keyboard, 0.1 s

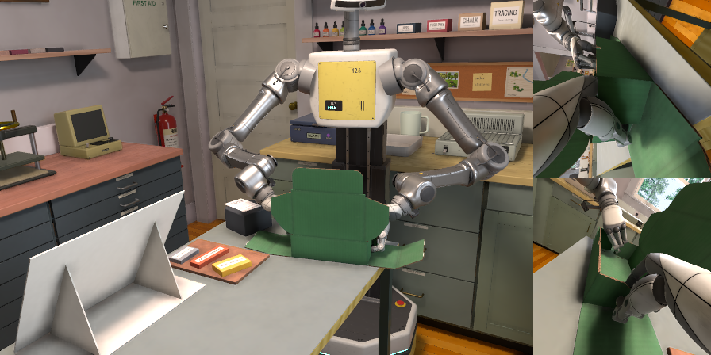R 68 606 1330, 27 96 -8, 73 -26 -63, 0, tips 19 45 121, 20 61 125, 6 49 67, -11 46 59. L 268 615 1224, -30 73 -61, 93 9 -36, 0, tips 18 -43 123, 20 -56 122, 7 -50 65, -11 -46 60. Base. Camera 637, -1 30 96, 100 5 0

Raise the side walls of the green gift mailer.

R> d1 f2 s1 thumb 0 -3 2 index 0 3 3 L> a1 r1 w1 thumb 0 4 2 index -1 -3 2
